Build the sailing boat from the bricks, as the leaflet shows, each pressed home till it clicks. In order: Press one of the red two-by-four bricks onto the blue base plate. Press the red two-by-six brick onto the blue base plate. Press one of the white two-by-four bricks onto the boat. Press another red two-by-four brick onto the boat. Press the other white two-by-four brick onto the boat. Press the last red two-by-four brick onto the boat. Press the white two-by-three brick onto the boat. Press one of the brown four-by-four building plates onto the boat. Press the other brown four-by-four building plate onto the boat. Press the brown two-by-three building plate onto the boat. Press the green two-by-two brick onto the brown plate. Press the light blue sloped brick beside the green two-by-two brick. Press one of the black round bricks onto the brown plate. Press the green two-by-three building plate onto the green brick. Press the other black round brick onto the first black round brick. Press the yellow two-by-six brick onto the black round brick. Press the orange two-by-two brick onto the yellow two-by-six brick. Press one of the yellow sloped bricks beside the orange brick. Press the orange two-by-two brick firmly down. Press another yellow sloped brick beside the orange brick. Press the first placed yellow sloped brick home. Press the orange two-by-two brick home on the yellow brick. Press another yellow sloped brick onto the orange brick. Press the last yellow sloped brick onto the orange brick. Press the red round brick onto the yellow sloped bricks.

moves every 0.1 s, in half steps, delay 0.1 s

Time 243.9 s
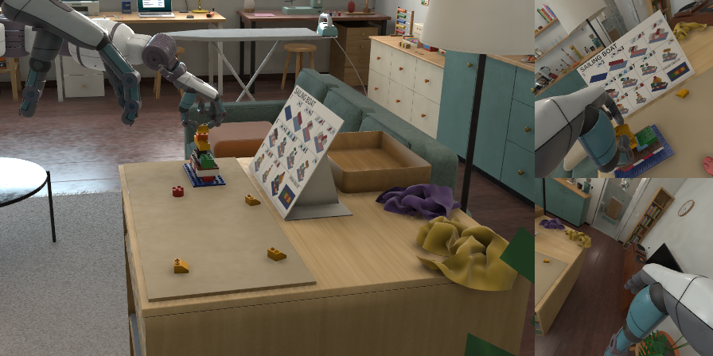C520 R435558493500600500600500499119t521486652i530630654m506630655e344571425 L455638744501600498403501474013t525466634i526420635m509444578e315577756

Lt500489495i502512495
Lt500493497i501508497m500500499
Lt500494497
L500500500502500499500
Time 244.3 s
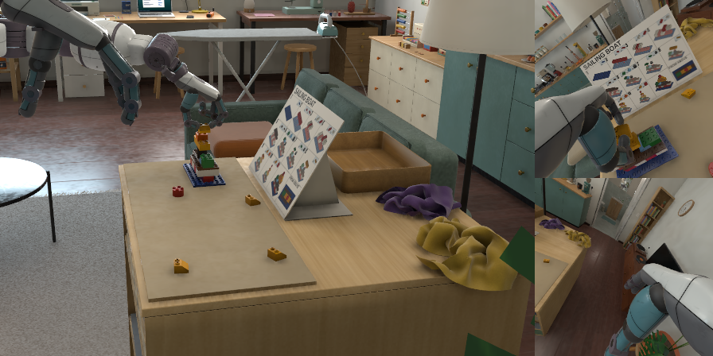C520 R435558493500600500600500499119t521486652i530630654m506630655e344571425 L455638745501600499404501473013t524466634i526420635m509444578e315577756

Lm500500501
hold
hold
L500508500501500502500
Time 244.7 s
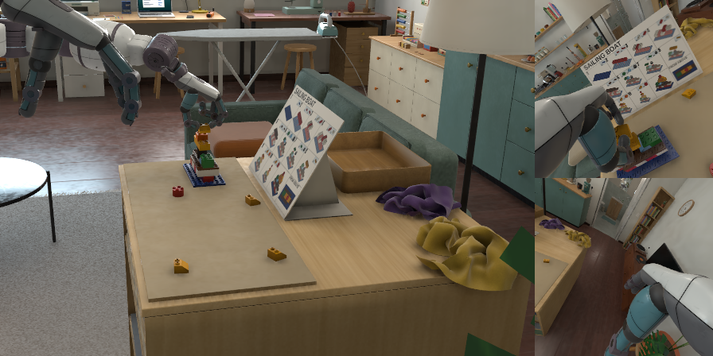C520 R435558493500600500600500499119t521486652i530630654m506630655e344571425 L455638745502600500404502473013t524466634i526420636m509444579e315577756

L500516500503500503500
L500526500
L502528499504500502500
L500528500
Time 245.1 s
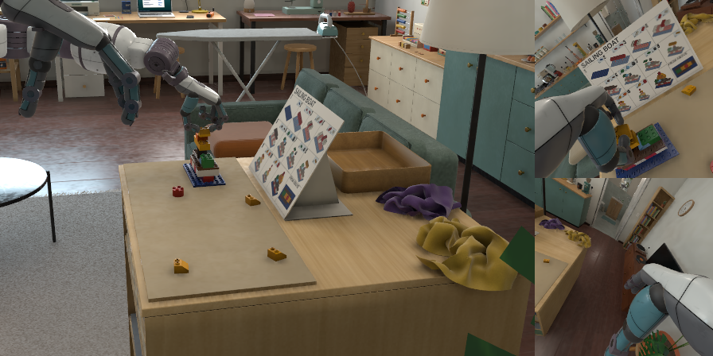C520 R435558493500600500600500499119t521486652i530630654m506630655e344571425 L455643745500600501404501473013t524466634i526420636m509444579e316578756

L500524503
L498516504
hold
L500502500
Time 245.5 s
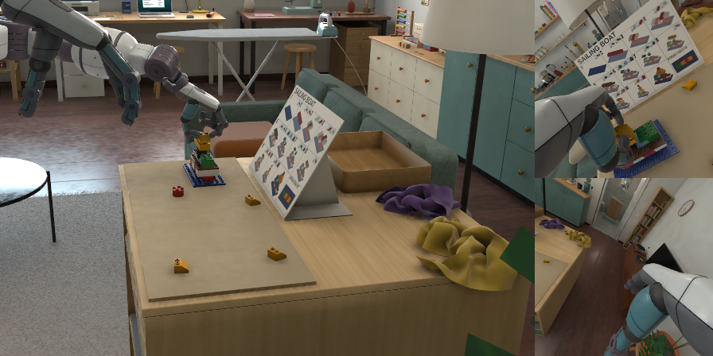C520 R435558493500600500600500499119t521486652i530630654m506630655e344571425 L455646745500600502404501473013t524466634i526420636m509444579e316578756

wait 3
Lt500493497i501509496
Lt501491497i502510496
Lt500490496i502512495
Lt501488495i503513494
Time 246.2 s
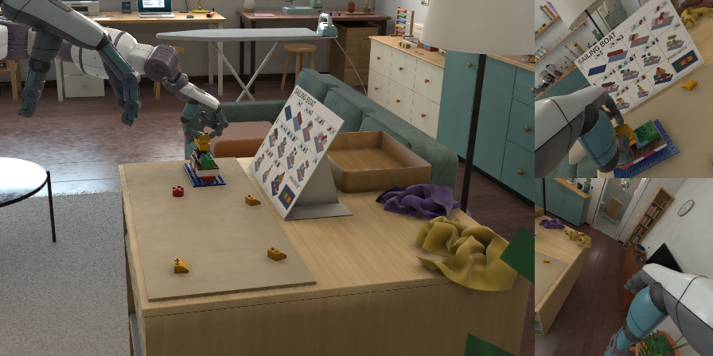C520 R435558493500600500600500499119t521486652i530630654m506630655e344571425 L455646745500600502404501473013t524466634i526420636m509444579e316578756

Lt501487494i503515493
Lt501485494i503516493
L500500503498500501500t501487494i502514493
Lt501486494i501515493
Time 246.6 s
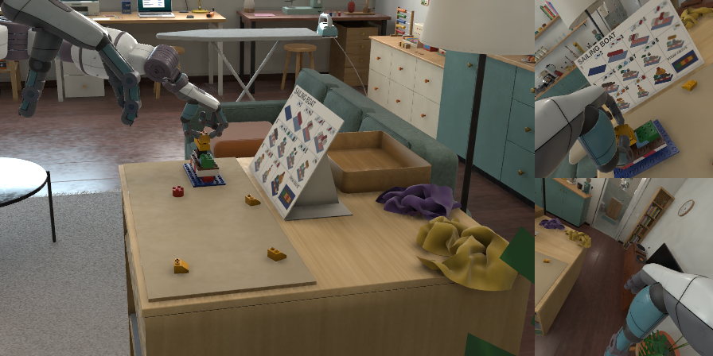C520 R435558493500600500600500499119t521486652i530630654m506630655e344571425 L455646745500600502404501473013t524466634i527421636m509444579e316578756

Lt501487494i501514493
Lt501491496i501510495m500500499
L498502501t501494497i502508496
L496502501
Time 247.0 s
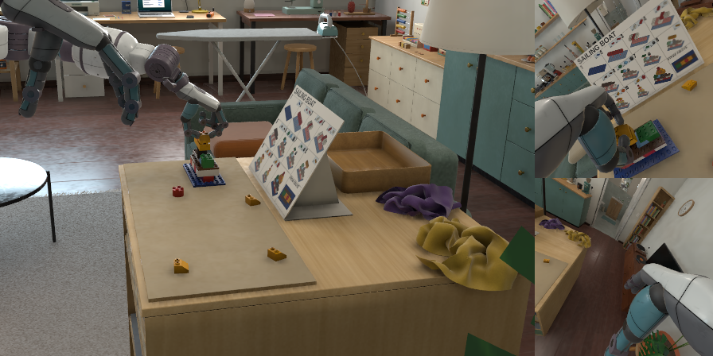C520 R435558493500600500600500499119t521486652i530630654m506630655e344571425 L455646746500600502404500473013t524466634i526420636m509444578e316578756

L494502500t500494497
L497502500m500500501
L501506502t500492497i501510496
L501508502t500491496i501511495
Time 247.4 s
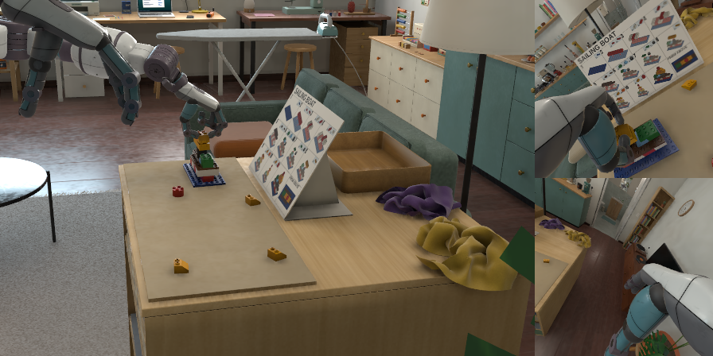C520 R435558493500600500600500499119t521486652i530630654m506630655e344571425 L454646746500600502404500473013t525466634i527420635m509444578e316578756

L500508503t500489495i502512494
Lt500487495i502514494
L500508503t501486494i503515493
Lt501485494i503516493
hold
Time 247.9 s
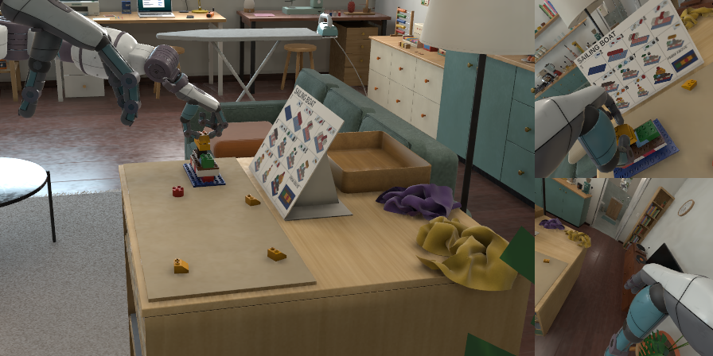C520 R435558492500600500600500499119t521486652i530630654m506630655e344571425 L455646746500600502404500473013t525466634i527420635m509444579e316578756

hold
L498506501t500489496i501512495
L498504501t500496499i500504499
L498502501t500501500i500499500
hold
L498502504t500502500i500499500
L497500508t500502500i500498500
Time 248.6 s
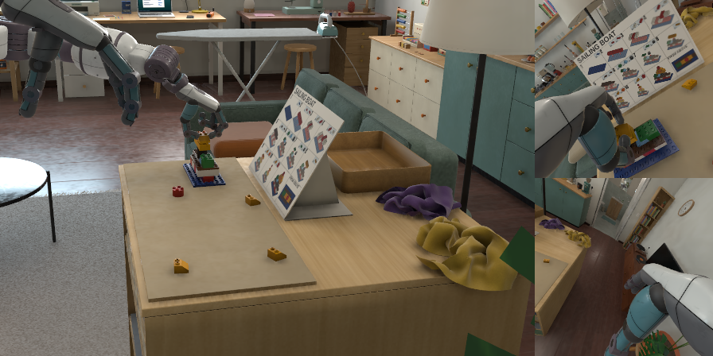C520 R435558493500600500600500499119t521486652i530630654m506630655e344571425 L455647746500600502404500473015t525467634i527420635m509444579e316578756

L494500521499500498500t500504500i500496500
L492502533497500497500t500506500i499491500m500501504
L489502539t499504500i498493500m500502508
L489502536497500497500t499501500i498496500m500502509
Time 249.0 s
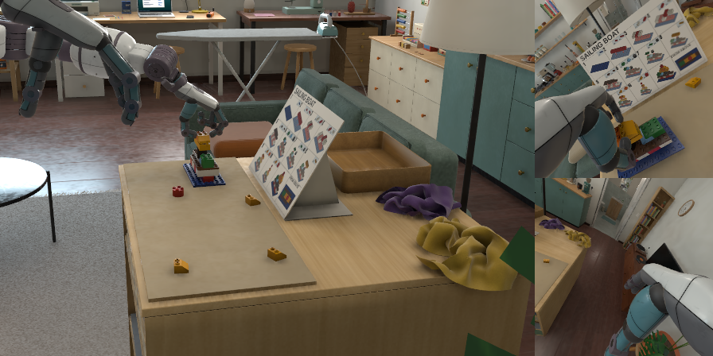C520 R435558493500600500600500499119t521486652i530630654m506630655e344571425 L453647751501600501404501473024t525473634i526412635m509445583e313578756

L493502522i499500500m500500508
Lm500500506
hold
hold
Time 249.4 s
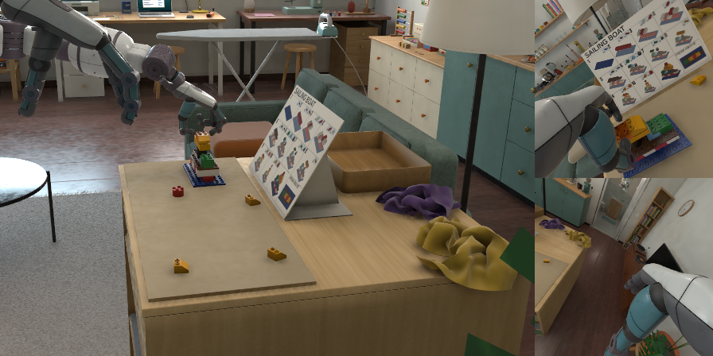C520 R435558493500600500600500499119t521486652i530630654m506630655e344571425 L452647754502600500404502473023t524472634i525412635m509446592e312578757

Lm500500501
Lt500496500i500504500
Lt500493500i501507500
Lt500490500i501510500
Lt500491500i501505500
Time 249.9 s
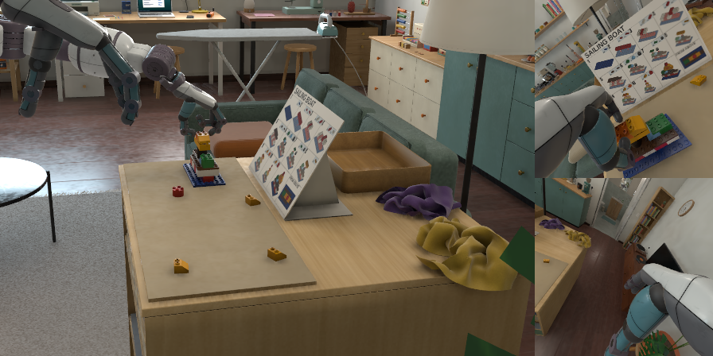C520 R435558493500600500600500499119t521486652i530630654m506630655e344571425 L452647754502600500404502473015t524467634i526417635m509446593e312578757

Lt500504499i500500499
Lt501500497i501505497m500500499
Lt501494496i502512495m500500496
Lt501488495i502514494
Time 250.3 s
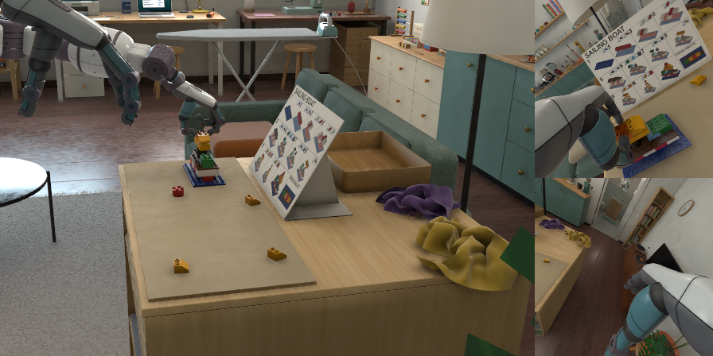C520 R435558493500600500600500499119t521486652i530630654m506630655e344571425 L452647754502600500404502473014t524467633i526420634m509446592e312578757

Lm500500496
Lt501485495i503515494m500500496
Lm500500496
Li503516493m500500496
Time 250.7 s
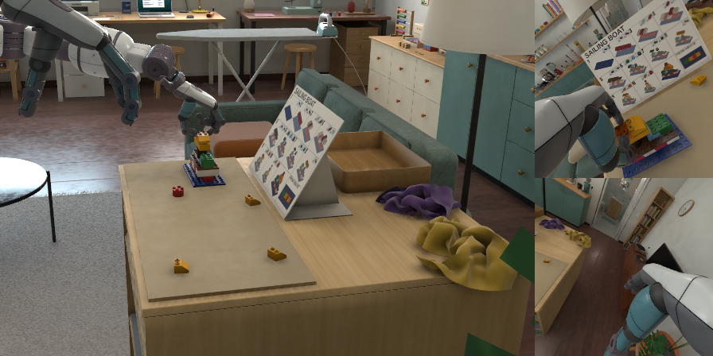C520 R435558493500600500600500499119t521486652i530630654m506630655e344571425 L452647754502600500404502473012t524466633i526420635m509446586e312578757

Lt501486494m500500496
hold
Lm500500497
hold
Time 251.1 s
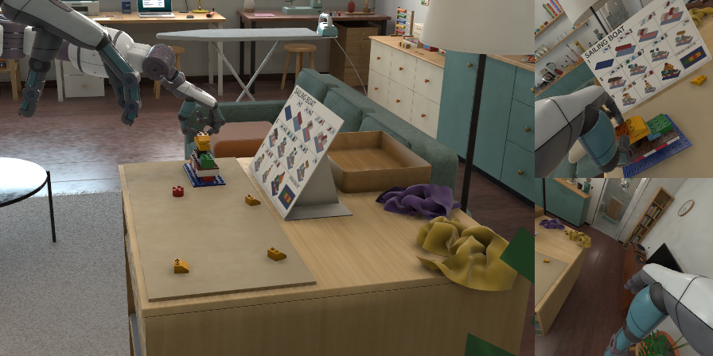C520 R435558493500600500600500499119t521486652i530630654m506630655e344571425 L452647754502600500404502473012t525466634i526420635m509446581e312578757

Lm500499498
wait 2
L500508500
L498514501
L497518503
L498520504
